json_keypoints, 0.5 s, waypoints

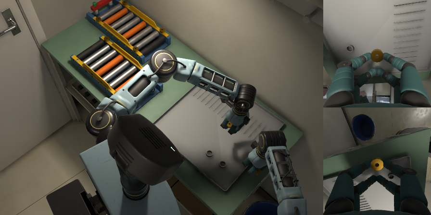R 511 -54 110, 0 0 -100, -100 5 0, 21, tips 19 -18 130, 19 18 131, -19 5 126, -19 -8 127. L 543 118 121, 0 0 -100, 99 12 0, 21, tips 19 18 130, 19 -19 131, -19 -7 127, -19 6 127. Base. Camera -31 -252 1264, 28 44 -85, 85 -53 0
{"right": {"points": [511.2, -54.9, 230.4, 530.9, -55.5, 110.4, 490.4, -53.3, 110.5], "thumb": [18.5, -18.3, 130.4], "index": [18.6, 18.5, 130.7], "middle": [-18.6, 5.2, 126.4], "ring": [-18.6, -7.8, 126.8]}, "left": {"points": [542.7, 117.4, 241.2, 563.2, 120.2, 121.3, 523.0, 115.2, 121.2], "thumb": [18.9, 18.2, 130.5], "index": [18.6, -18.5, 130.8], "middle": [-18.6, -6.9, 126.7], "ring": [-18.6, 6.2, 126.7]}, "base": [0.0, 0.0, 0.000]}

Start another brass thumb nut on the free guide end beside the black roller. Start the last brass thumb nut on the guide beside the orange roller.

{"right": {"points": [603.9, -134.6, 242.9, 608.1, -146.8, 122.9, 600.2, -122.0, 123.0], "thumb": [18.5, -7.9, 127.3], "index": [18.6, 2.3, 124.5], "middle": [-18.6, 1.7, 124.9], "ring": [-18.6, -4.4, 125.4]}, "left": {"points": [520.2, 171.5, 269.2, 524.9, 160.2, 149.2, 514.9, 183.7, 149.3], "thumb": [18.9, 7.4, 126.8], "index": [18.6, -1.1, 124.2], "middle": [-18.6, -4.2, 125.4], "ring": [-18.6, 2.4, 125.2]}, "base": [0.2, -0.7, -0.001]}
